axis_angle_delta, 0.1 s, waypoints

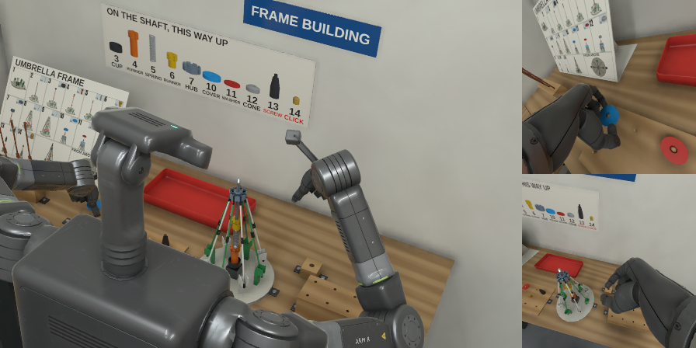R 489 -92 381, 4 50 -87, 100 -9 0, 5, tips 15 32 124, 16 61 125, 6 43 74, -10 41 66, -22 40 59. L 549 509 50, 12 -10 -99, -66 -75 -1, 22, tips 17 -21 107, 17 -72 108, 6 -44 63, -10 -42 57, -22 -41 51. Base. Camera -572 -457 1247, 74 32 -59, 44 -90 6

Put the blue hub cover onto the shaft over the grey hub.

right position: 0.0 0.0 0.0; rotation: 0.65 0.74 0.16 0.3; gripper: 0.5; thumb: 0.0 0.0 0.0; index: 0.0 0.0 0.0; middle: 0.0 0.0 -0.1; ring: 0.0 0.0 0.0; little: 0.0 0.0 0.0
left position: 0.1 -2.0 1.6; rotation: -0.68 0.21 0.70 0.8; gripper: 0.8; thumb: 0.0 -0.6 -0.1; index: 0.1 0.7 -0.2; middle: 0.0 0.0 0.0; ring: 0.0 0.0 0.0; little: 0.0 0.0 0.0
base: 0.0 0.0 0.0
